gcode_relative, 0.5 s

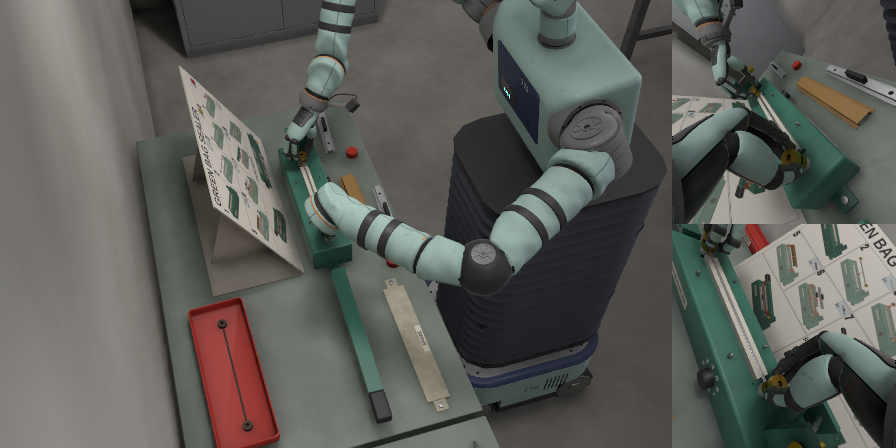R 528 -146 90, 0 0 -100, 89 46 0, 14, tips 13 25 105, 18 51 106, 3 52 105. L 527 76 90, -1 0 -100, 5 100 0, 14, tips 13 -26 104, 18 -53 105, 3 -52 105. Base. Camera 744 1012 1245, -16 -63 -76, -96 27 -3

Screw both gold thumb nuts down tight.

T1 G91 G1 X1.5 Y-1.1 Z-0.2 A0.7 B-0.3 C-50.1 S0.3
T1 M100 (thumb) 0.6 -0.8 -0.1
T1 M100 (index) -0.2 0.4 -0.1
T2 G91 G1 X1.2 Y-0.2 Z-0.1 A-0.3 B0.2 C-49.3 S0.1
